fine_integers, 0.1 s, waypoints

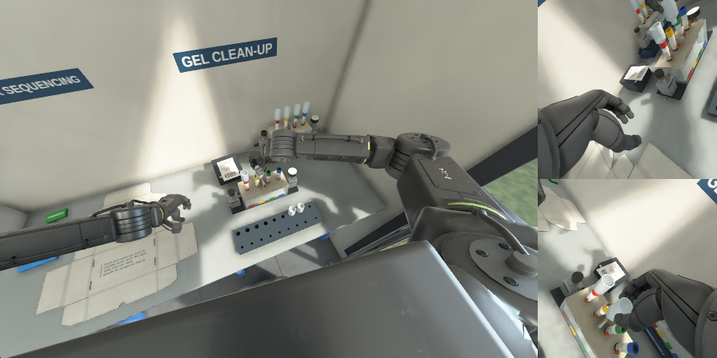R 504 -74 1028, -1 0 -100, 88 47 0, 21, tips 12 20 104, 21 53 106, 5 55 105, -9 35 47, -18 35 43. L 417 195 983, 0 0 -100, -95 30 0, 28, tips 13 -19 105, 20 -60 106, 5 -60 105, -8 -34 55, -18 -33 50. Base. Head -14 56. Camera 123 -16 1534, 54 -14 -83, -24 -97 0
50374,-7392,102755,-16201,-26864,36,2104,1218,2046,10443,2053,5324,10630,496,5497,10540,-871,3543,4744,-1822,3515,4306,41704,19529,98327,-18565,25339,-55,2772,1266,-1935,10485,2002,-5969,10563,529,-5965,10518,-821,-3420,5523,-1813,-3280,5015,0,0,0,-2436,9782

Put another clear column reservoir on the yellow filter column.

51817,-6620,103087,-16239,-26920,-165,605,1330,3127,10275,1912,4561,10421,493,5125,10421,-795,3476,4818,-1761,3426,4367,41704,19495,98334,-18646,25389,71,2854,1283,-1938,10489,2019,-6028,10547,526,-5960,10521,-823,-3425,5529,-1796,-3274,5016,1,3,1,-2435,9778
